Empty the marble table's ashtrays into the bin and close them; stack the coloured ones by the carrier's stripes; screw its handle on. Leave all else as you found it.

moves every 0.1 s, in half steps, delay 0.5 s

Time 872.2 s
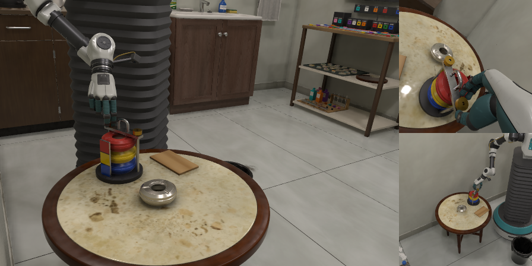C523 R433592493499600499532500405028t515525625i524568626m507568626r490541563l479540557e364498537

hold
R502496500500502500500t500506500i500495500m500494500
R502496500500504500500t500502499i500498499m500498499
R502498502500526500500t500508498i499496499m499496498r500500499l501500499
R502498502500564500500t501513496i499494498m499494497r500500497l501500497
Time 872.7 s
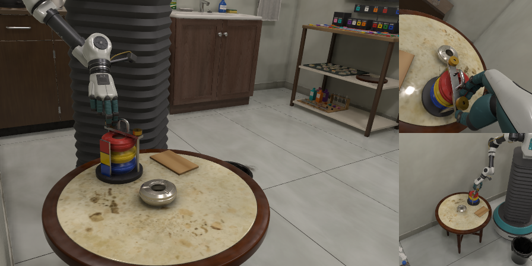C523 R433592493500600499537500407028t515525625i524568625m507568626r490540566l479539559e363495535

R502496502500592500500
R502496502500604500500t503514496r500500497
R504496500500606500500t503515496i499494498m500495498r499500497l501500497
R502496500500606500500t504516495i499493498m500494498
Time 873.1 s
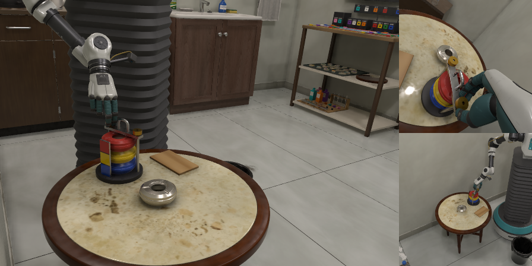C523 R433592493500600500536500407021t515528625i524565626m507564626r490540566l478539560e363495535

R502496500500606502500r500500497
R502496500500608502500r500501497l500500498
R502496500500606502500
R502496498500606502500
